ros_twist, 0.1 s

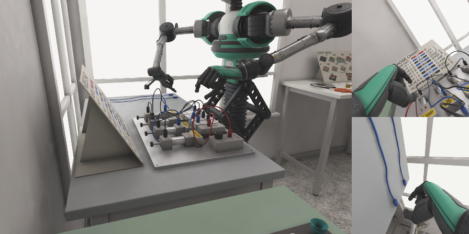R 267 -256 55, -76 3 -65, -4 -100 1, 14, tips 15 26 124, 15 67 125, 6 43 74, -10 41 66, -21 39 60. L 372 436 191, 57 -16 -81, -81 7 -59, 15, tips 15 -26 124, 15 -68 125, 6 -44 74, -10 -40 66, -21 -39 59. Base. Camera 698 1172 365, -28 -91 -31, -95 30 0

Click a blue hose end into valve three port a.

right_twist: {linear: {x: -0.004, y: 0.002, z: -0.027}, angular: {x: 0.00, y: 0.00, z: -0.04}}
right_gripper: {position: 0.015}
right_thumb: {thumb_x: 0.000, thumb_y: 0.000, thumb_z: 0.000}
right_index: {index_x: 0.000, index_y: 0.000, index_z: 0.000}
right_middle: {middle_x: 0.000, middle_y: 0.000, middle_z: 0.000}
right_ring: {ring_x: 0.000, ring_y: 0.000, ring_z: 0.000}
right_little: {little_x: 0.000, little_y: 0.000, little_z: 0.000}
left_twist: {linear: {x: 0.000, y: 0.000, z: 0.000}, angular: {x: 0.00, y: 0.00, z: 0.00}}
left_gripper: {position: 0.014}
left_thumb: {thumb_x: 0.000, thumb_y: 0.000, thumb_z: 0.000}
left_index: {index_x: 0.000, index_y: 0.000, index_z: 0.000}
left_middle: {middle_x: 0.000, middle_y: 0.000, middle_z: 0.000}
left_ring: {ring_x: 0.000, ring_y: 0.000, ring_z: 0.000}
left_little: {little_x: 0.000, little_y: 0.000, little_z: 0.000}
cmd_vel: {linear: {x: 0.000, y: 0.000}, angular: {z: 0.00}}
